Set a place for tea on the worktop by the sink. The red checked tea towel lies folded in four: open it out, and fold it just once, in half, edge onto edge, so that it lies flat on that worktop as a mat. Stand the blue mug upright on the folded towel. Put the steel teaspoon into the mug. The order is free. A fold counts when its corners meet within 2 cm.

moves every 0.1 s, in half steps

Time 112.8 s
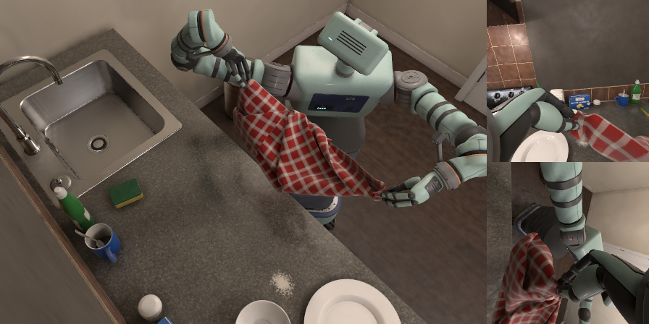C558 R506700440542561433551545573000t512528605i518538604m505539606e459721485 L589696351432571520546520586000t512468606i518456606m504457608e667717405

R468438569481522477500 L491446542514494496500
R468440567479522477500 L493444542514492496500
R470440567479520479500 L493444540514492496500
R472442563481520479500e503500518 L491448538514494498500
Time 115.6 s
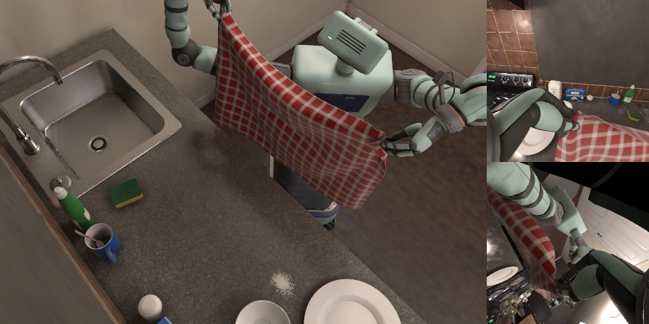C558 R491672470529522407586537536000t513528605i518538604m505539606e459721490 L584672369434570528536497593000t513468606i518456606m504457608e657696414

hold
hold
hold
hold
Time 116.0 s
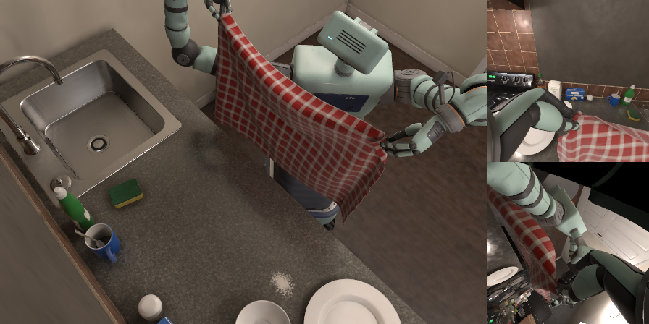C558 R491672470529522407586537536000t513528605i518538604m505539606e459721490 L584672369434570528536497593000t513468606i518456606m504457608e657696414

hold
hold
hold
hold
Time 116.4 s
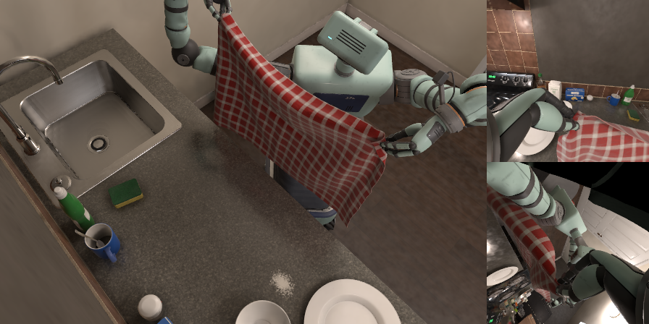C558 R491672470529522407586537536000t513528605i518538604m505539606e459721490 L584672369434570528536497593000t513468606i518456606m504457608e657696414

hold
hold
hold
hold
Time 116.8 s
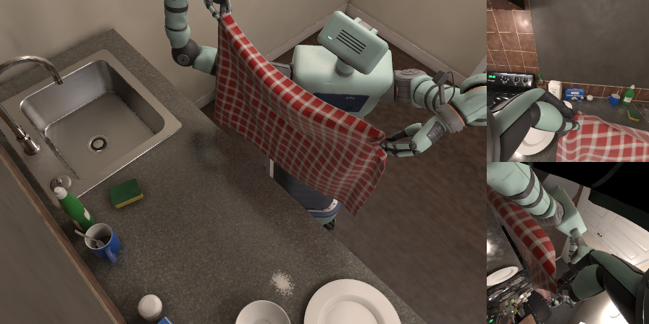C558 R491672470529522407586537536000t513528605i518538604m505539606e459721490 L584672369434570528536497593000t513468606i518456606m504457608e657696414

hold
hold
hold
hold
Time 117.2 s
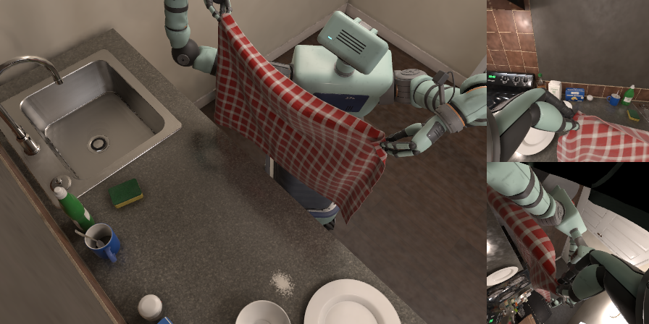C558 R491672470529522407586537536000t513528605i518538604m505539606e459721490 L584672369434570528536497593000t513468606i518456606m504457608e657696414

hold
hold
hold
hold
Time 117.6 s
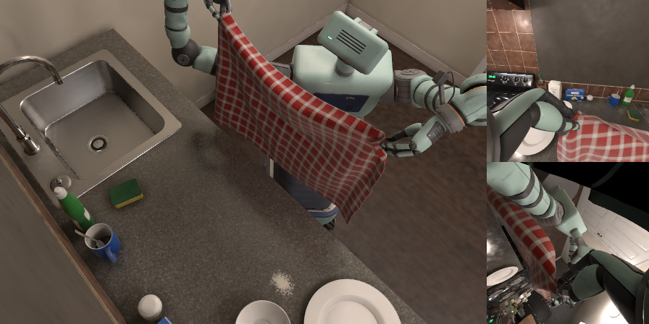C558 R491672470529522407586537536000t513528605i518538604m505539606e459721490 L584672369434570528536497593000t513468606i518456606m504457608e657696414

hold
hold
hold
hold
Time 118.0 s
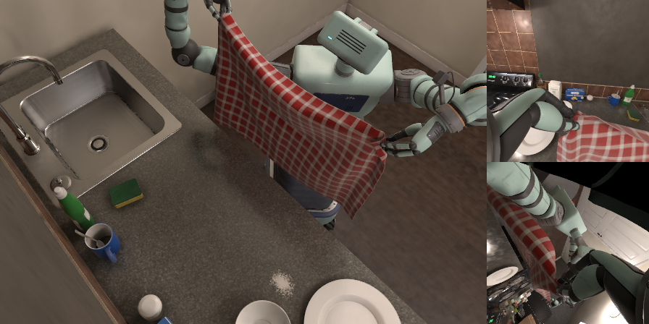C558 R491672470529522407586537536000t513528605i518538604m505539606e459721490 L584672369434570528536497593000t513468606i518456606m504457608e657696414

hold
hold
hold
hold
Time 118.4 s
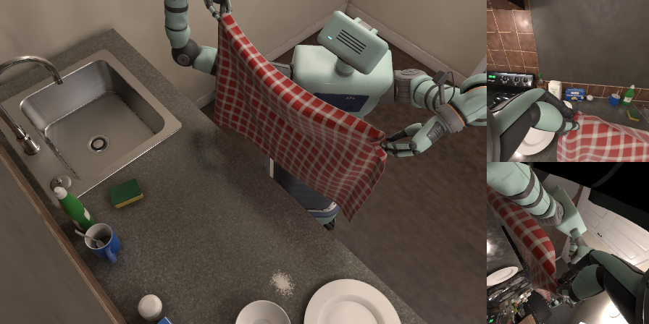C558 R491672470529522407586537536000t513528605i518538604m505539606e459721490 L584672369434570528536497593000t513468606i518456606m504457608e657696414

hold
hold
hold
hold
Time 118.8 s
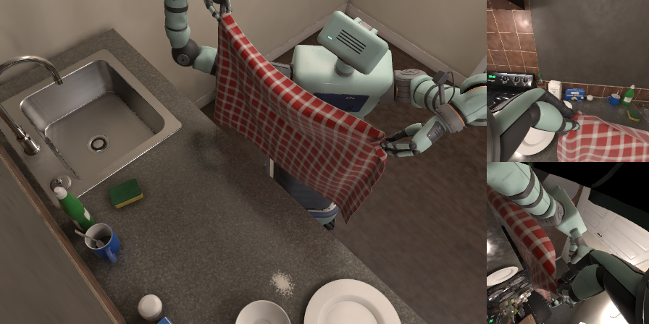C558 R491672470529522407586537536000t513528605i518538604m505539606e459721490 L584672369434570528536497593000t513468606i518456606m504457608e657696414

hold
hold
hold
hold
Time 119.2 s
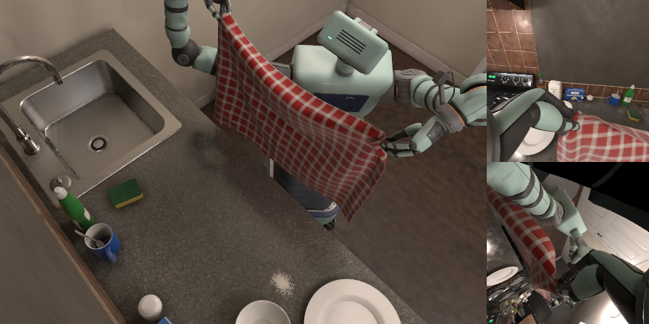C558 R491672470529522407586537536000t513528605i518538604m505539606e459721490 L584672369434570528536497593000t513468606i518456606m504457608e657696414

hold
hold
hold
hold
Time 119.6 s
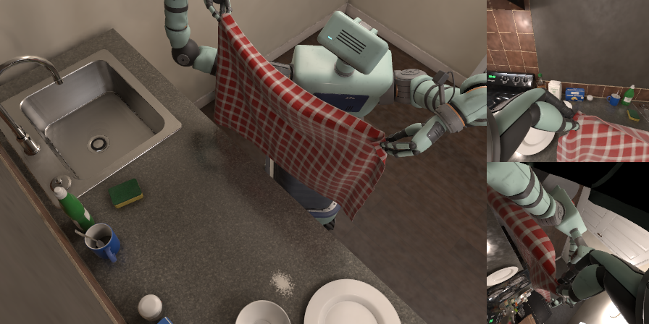C558 R491672470529522407586537536000t513528605i518538604m505539606e459721490 L584672369434570528536497593000t513468606i518456606m504457608e657696414

hold
R504516506e499524528 L506516506
R508538510 L510536508
R510556512 L512556510e552536488
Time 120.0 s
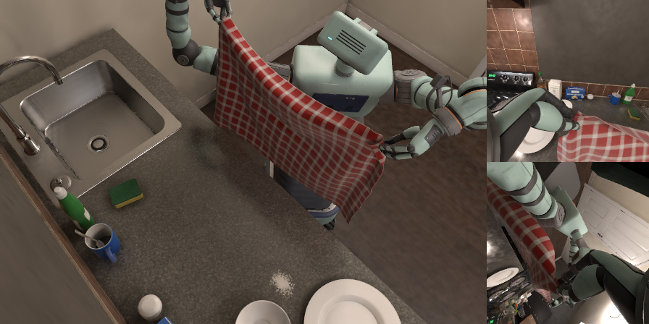C558 R491675470529522407586537535000t513528605i518538604m505539606e459726495 L584675369434570528536497593000t513468606i518456606m504457608e661699413

R508568512 L512570508
R498574502502502502500 L502576498500500502500
R486574486504506506500 L486574486498496504500
R467560469506510510500 L467560469494492506500
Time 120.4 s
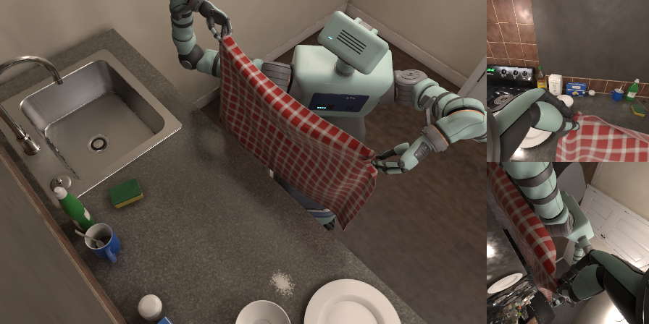C558 R490693470527523406586538534000t513528605i518538604m505539606e461742506 L584693368432569526535499594000t513468606i518456606m504457608e671709410

R453540455510514514500 L453544455492488510500
R444526450510516516500e504490512 L444532450492488512500
R442518446510516516500 L442522448490488512500
R442512444513518518500 L442516446488484514500
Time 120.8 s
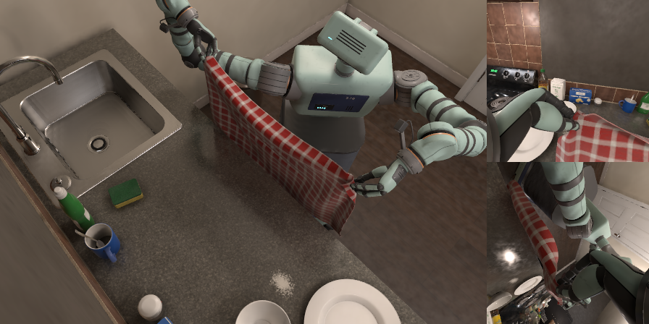C558 R478701458515532406585544528000t513528605i518538604m505539606e463742510 L572701357425564516526507596000t513468606i518456606m504457608e664715405

R442508444513522520500 L440512446488482514500
R442506444513522520500 L440510446488482514500
R442506444513522520500 L440508446486482516500
R442506442511522520500e493466474 L440512446486482516500
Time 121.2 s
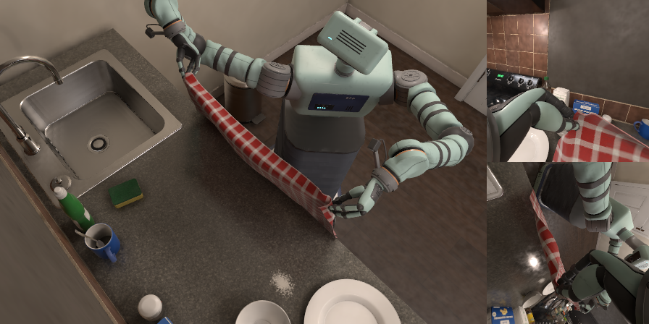C558 R464705446495542410582553521000t513528605i518538604m505539606e463733510 L557704344418557501513517598000t513468606i518456606m504457608e653718402

R442508442511522520500e491470468 L440514448486482516500
R444512444513522520500 L442516448486480516500
R448512448513522520500 L447516452488482516500
R457510455511518518500 L455514459488484514500
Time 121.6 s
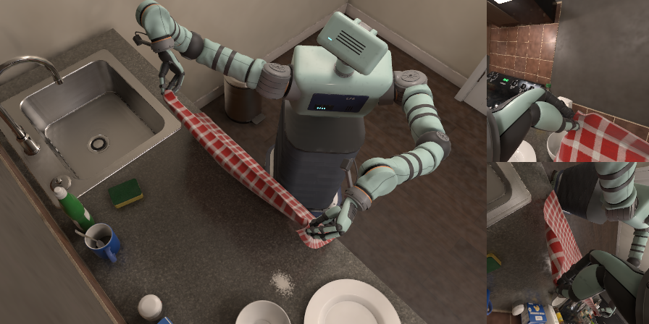C558 R452708435478548415577561515000t513528605i518538604m505539606e462727505 L545708333413547487500526597000t513468606i518456606m504457608e638722401

R463508461508516514500 L463512465490486512500
R471504469506514512500 L471508473492488510500
R479502477504510510500 L477506481494490506500
R492500490 L490502492496494504500
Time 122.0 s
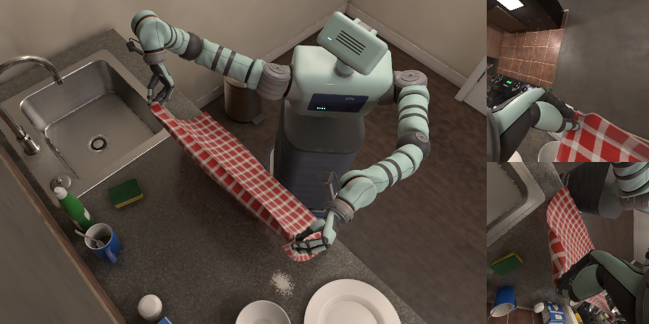C558 R443711426464551422572568511000t513529605i518538604m505539606e461724500 L536711324411539476488531594000t513468606i518456606m504457608e626724403

R500496500500502502500
hold
hold
hold
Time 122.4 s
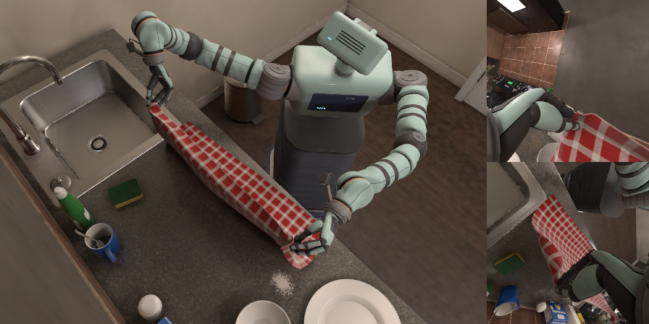C558 R442711426463551422572569511000t513529605i518538604m505539606e461724500 L536711324411538475487532594000t513468606i518456606m504458608e625725403

hold
hold
R502496500 L504496504
hold
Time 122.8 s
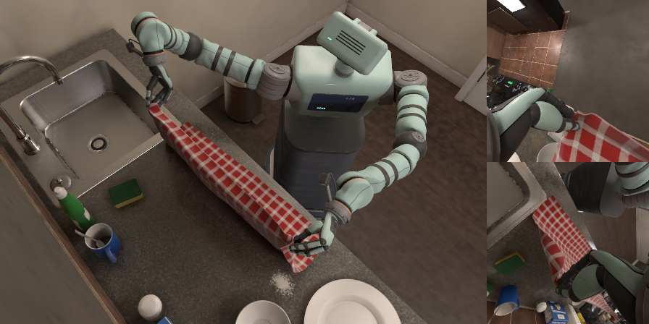C558 R442711425463551422572569511000t513529605i518538604m505539606e461724500 L536711324411538475487532594000t513468606i518456606m504458608e625725403

hold
hold
hold
hold
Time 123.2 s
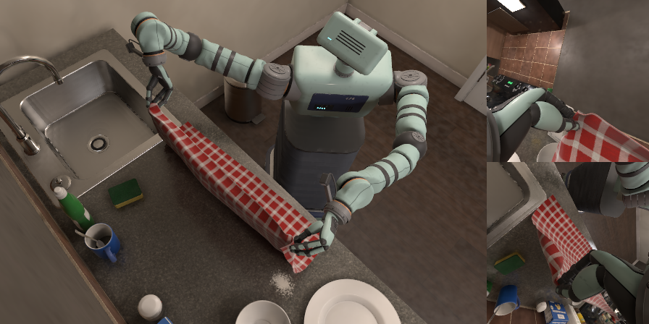C558 R442711425463551422572569511000t513529605i518538604m505539606e461724500 L536711324411538475487532594000t513468606i518456606m504458608e625725403

hold
hold
hold
hold
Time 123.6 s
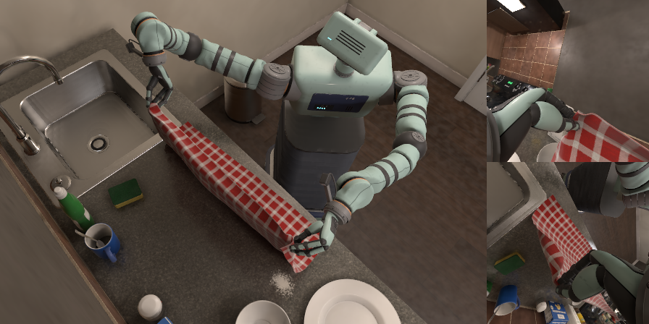C558 R442711425463551422572569511000t513529605i518538604m505539606e461724500 L536711324411538475487532594000t513468606i518456606m504458608e625725403

hold
hold
hold
hold
hold
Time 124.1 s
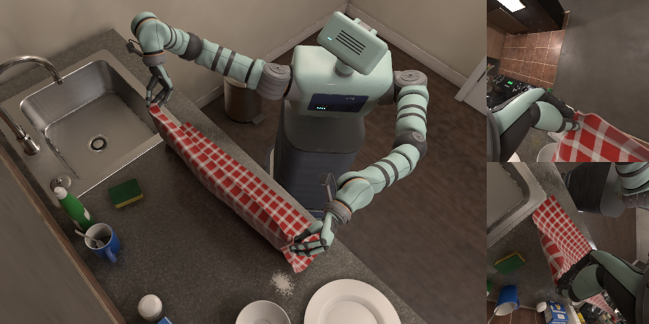C558 R442711425463551422572569511000t513529605i518538604m505539606e461724500 L536711324411538475487532594000t513468606i518456606m504458608e625725403

hold
hold
hold
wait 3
R496514498502498502500 L502514506498502500500
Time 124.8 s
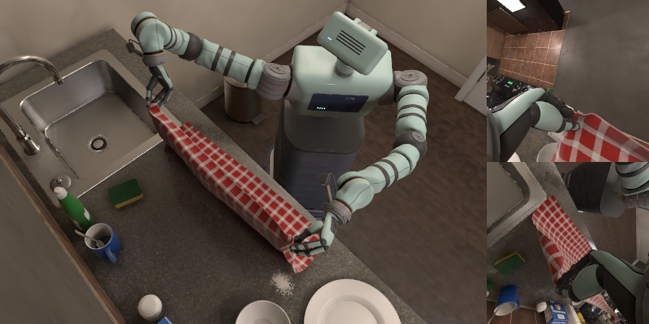C558 R442712425463551422572569511000t513529605i518538604m505539606e461724500 L536711324411538475487532594000t513468606i518456606m504458608e625725403

R488534490504496502500 L502536506498504498500
R481550483506492502500e496514496 L500552506496504496500
R477560481508490502500e496516496 L500564506494506496500e516534490
R482566487510488504500 L506570512494508494500
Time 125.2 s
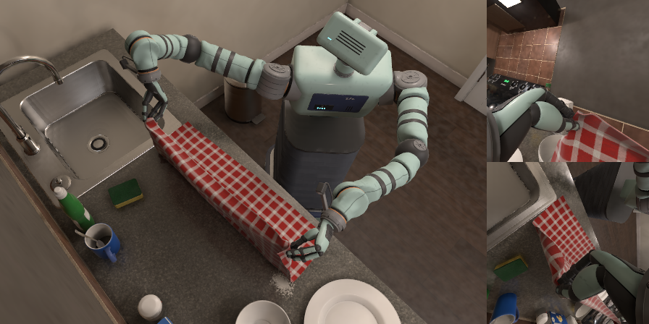C558 R438722421467554423570569518000t513529605i518538604m505539606e460726500 L535722324411539477491535593000t513468606i518456606m504458608e629731401

R490566496512486506500 L513566520492510494500
R504552508516480506500 L519554523488514492500
R513538518520476505500 L523542525486516488500
R519530525522474507500 L525534529486518488500
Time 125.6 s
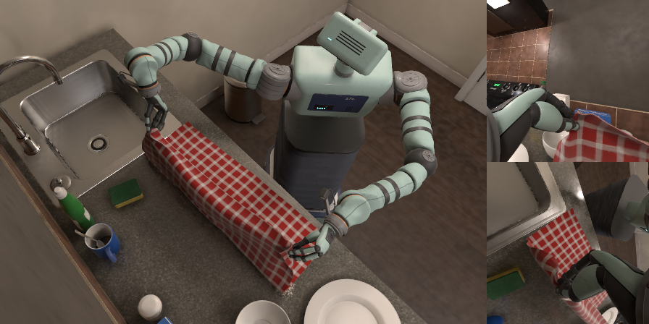C558 R438736422476562426563568536000t512529605i518538604m505539606e461726502 L538735328412543481502543590000t513468606i518456606m504458608e638740399

R525528529522474507500 L527532531486518488500
R527528529522474507500 L529530533486518486500
R527528529522472507500e502492502 L529530531486518486500
R525526525524472505500 L525528529486518488500
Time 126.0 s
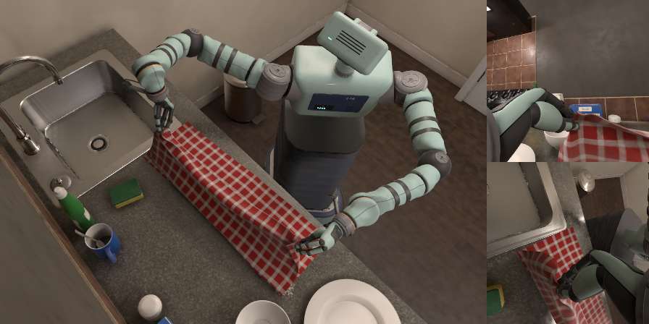C558 R444744429488575435548562562000t512529605i518538604m505539606e462724504 L545744335415551488520553582000t512468606i518456606m504458608e649741398

R521524523524474505500 L523526525486518488500
R521524521522474507500 L523526523486518488500
R523522521522474507500 L523524525486518488500
R523522523522474507500 L523524525484518486500
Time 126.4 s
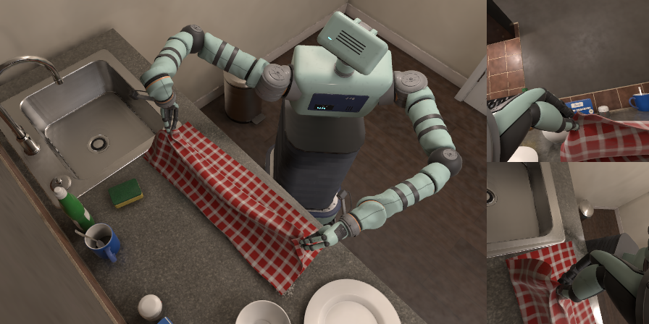C558 R449750434496585447530552580000t512528605i518538604m505539606e464720504 L550751340418557493536560572000t512468606i518456606m504458608e655738398

R521524523522472505500 L523524525484518486500
R521524521522472505500 L521524525486518488500
R523524521524474507500 L521524525486518488500
R523524521522474507500 L521524523486518486500
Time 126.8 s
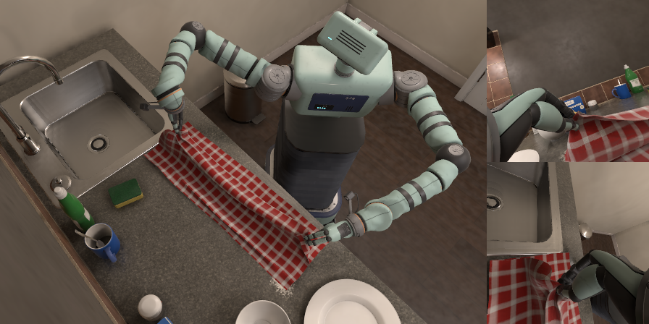C558 R453756438501592461512539591000t512528605i518537604m505539606e465716504 L553756345422563496548564560000t512468606i518456606m504457608e660734399

R521524519522474507500 L521526523486518486500
R519524517522474505500 L519524521486516488500
R519524517522474505500e495496482 L517524520486516488500
R521532519518478505500 L519534521488514490500
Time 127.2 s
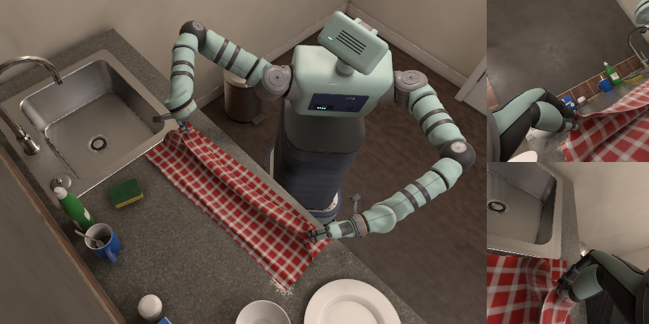C558 R457764443502598479489521597000t512528605i518537604m505539606e465714502 L558764349429570498562564544000t512468606i518456606m504457608e661731400

R521540519514484504500 L521544523490512492500
R519540517512486504500 L519544521492510492500
R514534516508488504500 L515540518494508494500
R510526512506492502500 L510532514496506496500
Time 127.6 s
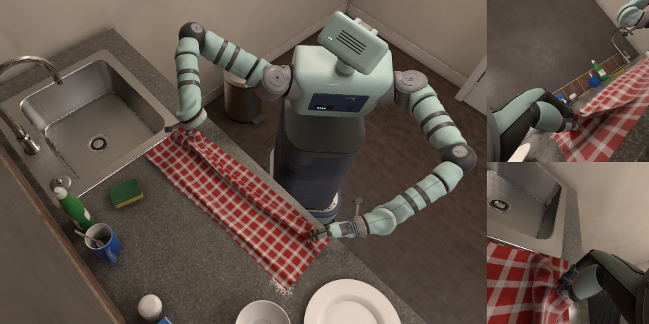C558 R460773446501599487479513597000t512528605i518537604m505539606e465714501 L561774353432574498568564536000t512468606i518456606m504457608e664735400

R508518510506494502500 L508522510496504496500
R506508506 L504510506498502498500
hold
L502496502
hold
